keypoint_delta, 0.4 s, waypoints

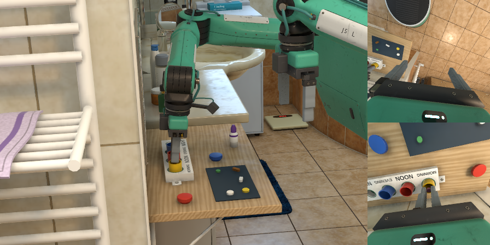R -53 602 1467, -11 99 0, 8 0 -100, 13. L 209 381 1168, 0 100 0, 23 0 -97, 110. Camera 661, -2 33 94, 100 5 0

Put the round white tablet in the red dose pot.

R501500499498501516501501486 L500500500500500500500500500
